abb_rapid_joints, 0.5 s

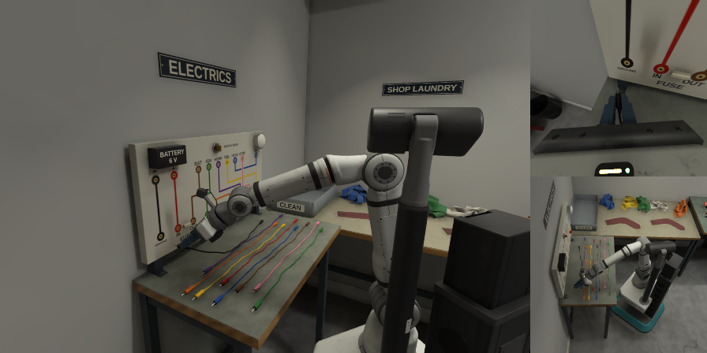R joints -63 6 105 -8 18 9, 348 538 115, 39 67 -63, 86 -50 1, 10. Torso joints 231. Base. Camera -420 597 492, 90 -37 -23, -38 -93 0
MoveAbsJ [-62.8,5.9,105.4,-8.2,17.9,9.4], vmax, fine, tool0;
g_MoveTo 10.5;
Set_torso [231.3];
Set_base [0.0,0.0,0.0];

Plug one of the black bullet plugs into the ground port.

MoveAbsJ [-70.6,9.4,100.4,-46.6,31.8,61.8], vmax, fine, tool0;
g_MoveTo 0.5;
Set_base [0.3,0.0,0.0];
